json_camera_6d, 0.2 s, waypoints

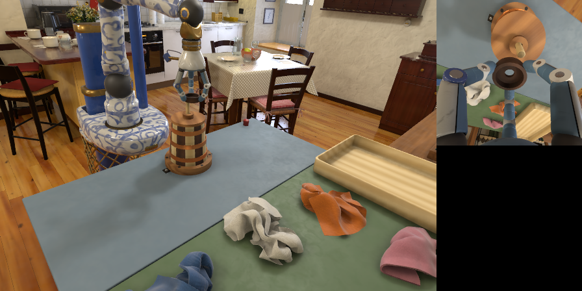R -88 -169 936, -4 87 49, 79 -27 55, 47, tips 0 -31 147, 28 16 147, -27 16 148. Base. Camera 598, 4 -87 -49
{"arm": {"position": [-0.088, -0.169, 0.936], "rotation": [-0.616, -0.404, 0.677, 0.787, -0.272, 0.553], "gripper": 0.047, "thumb": [0.000, -0.031, 0.147], "index": [0.028, 0.016, 0.147], "middle": [-0.027, 0.016, 0.148]}, "base": [0.000, 0.000, 0.000]}

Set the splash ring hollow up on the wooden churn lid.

{"arm": {"position": [-0.077, -0.176, 0.949], "rotation": [-0.618, -0.410, 0.671, 0.785, -0.267, 0.559], "gripper": 0.033, "thumb": [0.000, -0.023, 0.145], "index": [0.016, 0.009, 0.144], "middle": [-0.016, 0.009, 0.144]}, "base": [0.000, -0.001, 0.001]}
